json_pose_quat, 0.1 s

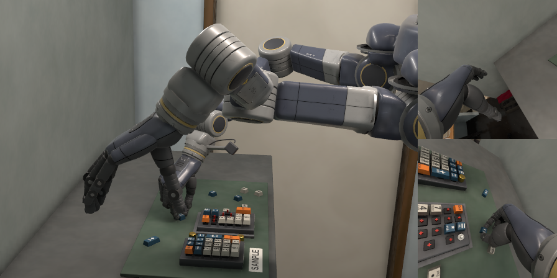R 553 -52 24, 0 0 -100, 61 79 0, 4, tips 15 32 125, 16 60 126, 6 44 74, -10 41 66, -21 39 59. L 522 481 287, 0 0 -100, -100 0 0, 96, tips 15 12 123, 21 -106 124, 4 -106 125, -13 -107 122, -28 -104 102. Base. Camera 344 1189 607, 11 -95 -30, -99 -12 2
{"right": {"position": [0.553, -0.052, 0.024], "rotation": [0.000, -0.324, -0.946, -0.001], "gripper": 0.004, "thumb": [0.015, 0.032, 0.125], "index": [0.016, 0.060, 0.126], "middle": [0.006, 0.044, 0.074], "ring": [-0.010, 0.041, 0.066], "little": [-0.021, 0.039, 0.059]}, "left": {"position": [0.522, 0.481, 0.287], "rotation": [0.001, 0.707, -0.707, -0.001], "gripper": 0.096, "thumb": [0.015, 0.012, 0.123], "index": [0.021, -0.106, 0.124], "middle": [0.004, -0.106, 0.125], "ring": [-0.013, -0.107, 0.122], "little": [-0.028, -0.104, 0.102]}, "base": [0.000, 0.000, 0.000]}

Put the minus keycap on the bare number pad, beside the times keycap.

{"right": {"position": [0.552, -0.052, 0.028], "rotation": [0.000, -0.326, -0.945, -0.001], "gripper": 0.003, "thumb": [0.016, 0.033, 0.124], "index": [0.016, 0.058, 0.125], "middle": [0.006, 0.044, 0.073], "ring": [-0.010, 0.041, 0.065], "little": [-0.022, 0.039, 0.059]}}
